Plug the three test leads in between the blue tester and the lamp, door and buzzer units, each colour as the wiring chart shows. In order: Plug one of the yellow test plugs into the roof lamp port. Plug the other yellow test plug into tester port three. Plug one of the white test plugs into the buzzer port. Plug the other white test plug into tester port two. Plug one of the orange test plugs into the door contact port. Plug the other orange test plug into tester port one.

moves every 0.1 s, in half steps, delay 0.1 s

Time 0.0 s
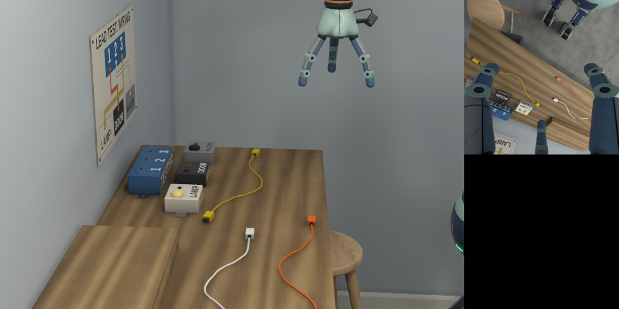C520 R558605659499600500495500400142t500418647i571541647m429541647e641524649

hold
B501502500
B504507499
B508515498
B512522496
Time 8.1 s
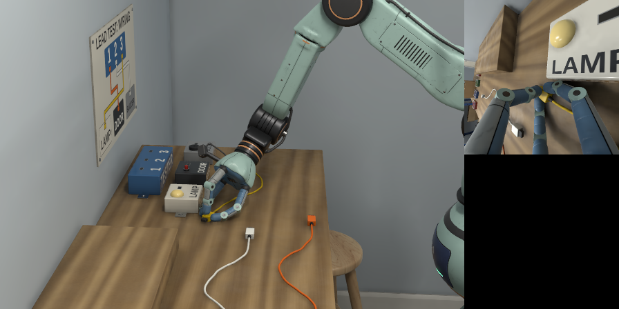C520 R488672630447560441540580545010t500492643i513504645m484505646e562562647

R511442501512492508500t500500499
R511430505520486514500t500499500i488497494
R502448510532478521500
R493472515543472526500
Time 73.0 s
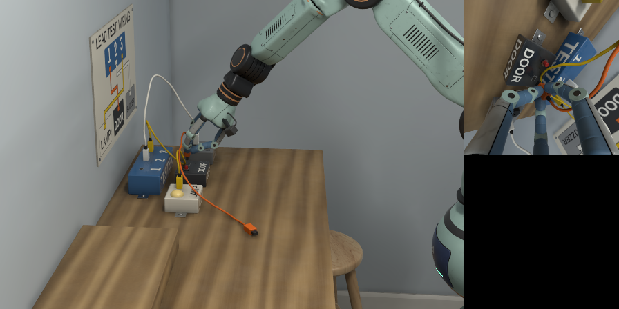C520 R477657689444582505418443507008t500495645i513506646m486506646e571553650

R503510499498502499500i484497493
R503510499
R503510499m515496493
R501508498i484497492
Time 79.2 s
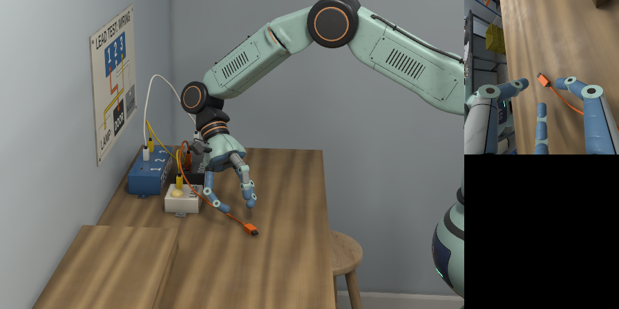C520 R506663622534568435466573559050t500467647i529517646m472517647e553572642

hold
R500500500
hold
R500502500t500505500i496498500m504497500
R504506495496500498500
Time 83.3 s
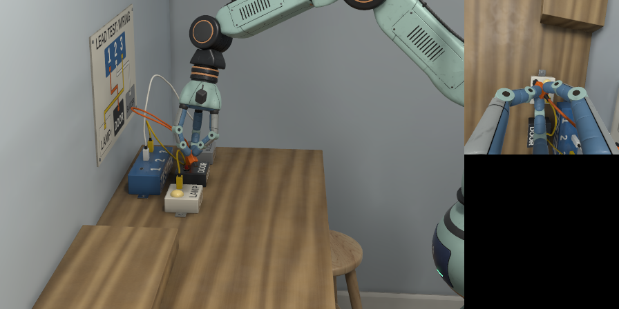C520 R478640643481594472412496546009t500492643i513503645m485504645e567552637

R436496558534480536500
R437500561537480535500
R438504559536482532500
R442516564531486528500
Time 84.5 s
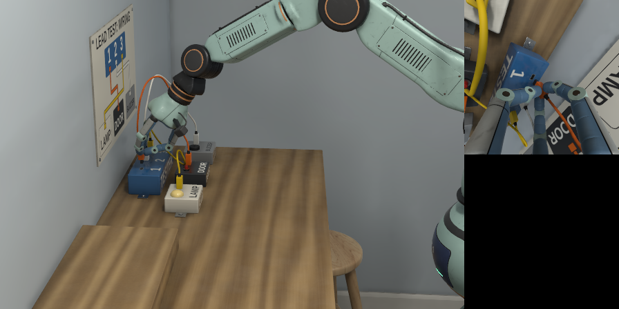C520 R450651672444583505417444508009t500492643i513503645m485504645e559564643

hold
Ri487499494
hold
hold
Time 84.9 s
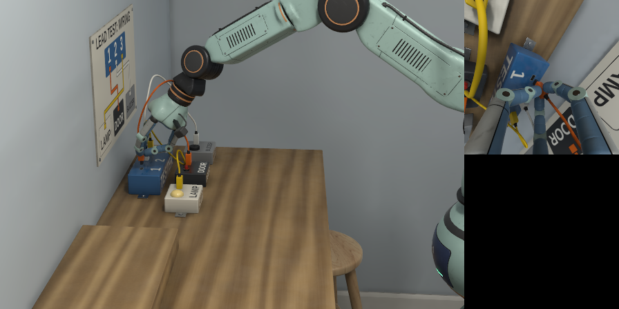C520 R450651672444583505417444508009t500492643i513503645m485504645e559564643

Rm513499494
hold
hold
hold
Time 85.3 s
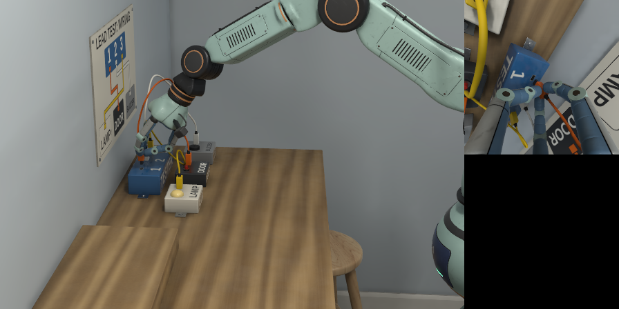C520 R450651672444583505417444508009t500492643i513504645m485504645e559564643

hold
R500500500499500502500
R500502500500500504500
R503506499499500506500
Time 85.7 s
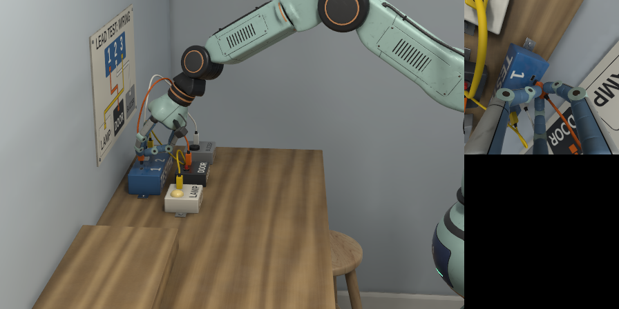C520 R450651672444582505418443508009t500492643i513504645m485504645e559564643

R503508499498500508500
R503510499500500509500
R502510501501500507500
R502510501
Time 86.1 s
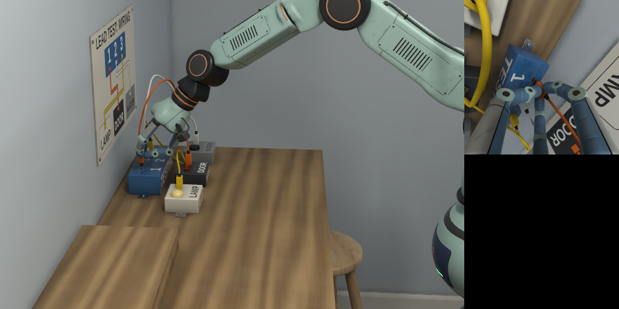C520 R451653672439579504421439508009t500492643i513504645m485504645e560563643

R500508500
R500508500
R500508500
R502508501t500500501
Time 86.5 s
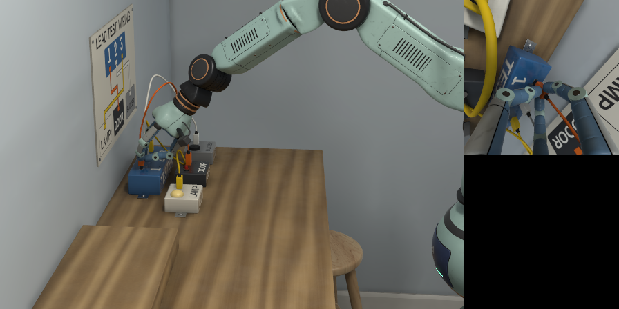C520 R451655672438578505422438508009t500492643i513504645m485504645e559563643

R500508500i487498494
R500506500
Rt500500499
hold
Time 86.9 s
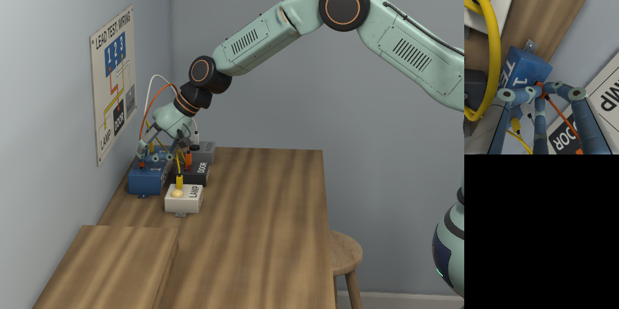C520 R451656672438578505422438508009t500492644i513504645m485505645e559564643

hold
Rt500501500i488496495m512497495
Rt500501500
Rt500504498i485494492m516495492
R499506502t500505497i483494490m517494491
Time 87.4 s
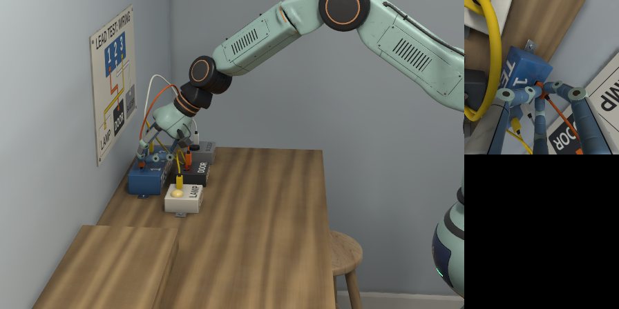C520 R451655672438578505422438508009t500492643i513504645m485505645e559564643

R499508502i482494490m518494491
R498510499
R499512497
R501514498
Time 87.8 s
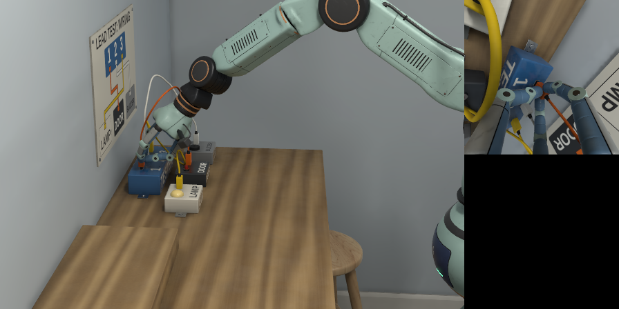C520 R451656672438578505422438508007t500493642i513503645m485504645e559564643

R500514500
Rt500504498i482494491m518493491
hold
Rt500504498
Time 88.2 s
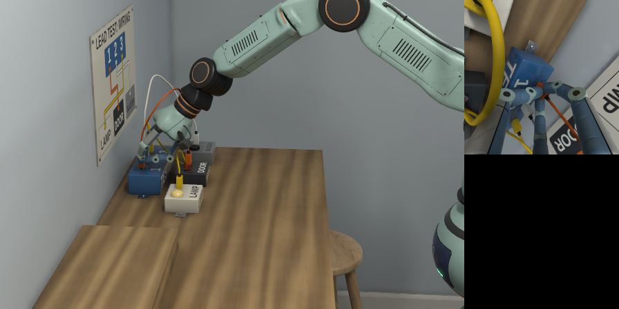C520 R451656672438578505422437508007t500494642i513504645m485504645e559564643

Ri482493490
Rt500508495i477490485m523490486
R498514499t500510494i475489483m525489484
Rm526489484
R498516499
R498518499
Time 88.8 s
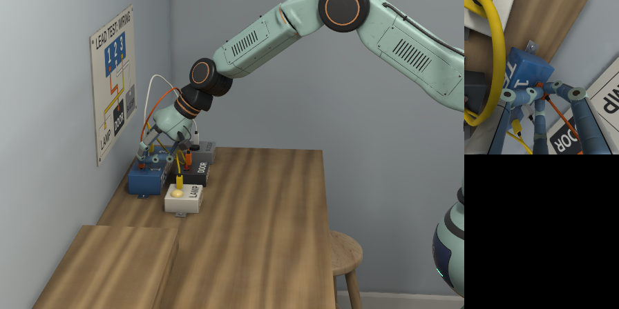C520 R451657672438578505422437508006t500495641i512504645m486504645e559564643

R498520499
R498522499
R497522501
R500518500
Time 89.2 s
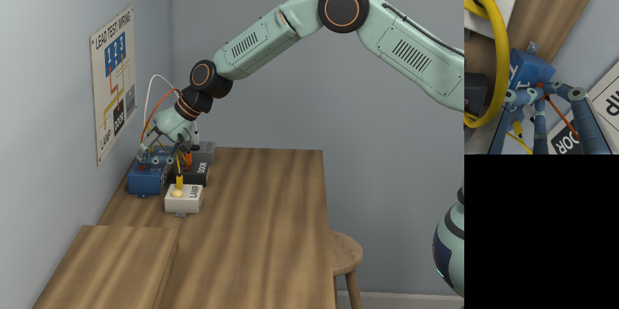C520 R451658672438578505422437508005t500496641i512504645m486505645e558565643

hold
hold
hold
hold
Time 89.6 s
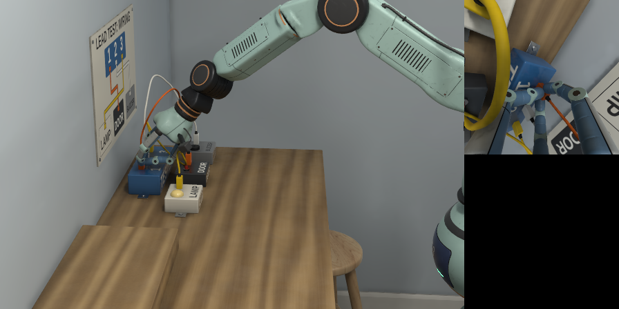C520 R451658672437578505423437508005t500496641i512504645m486505645e558565644

hold
R498512499t500506496i477489485m524490485
R498508499t500498500i487495493m514495493
R498504499t500487505i501503500m501503500
R500500500t500483506i506507502m495506502
R507486499t500480505i510510502m492509502
